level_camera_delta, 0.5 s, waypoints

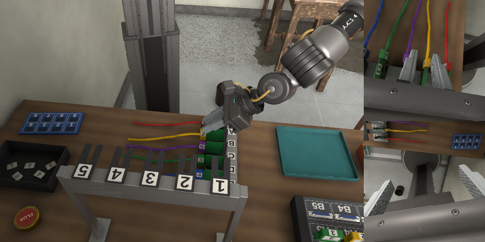R -143 154 564, 0 100 0, -98 0 -21, 110. L 69 562 495, -70 70 9, 13 0 99, 24. Camera 660, 0 74 67, 100 0 0

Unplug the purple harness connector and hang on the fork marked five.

R499500499500500500500 L495542468500500500500
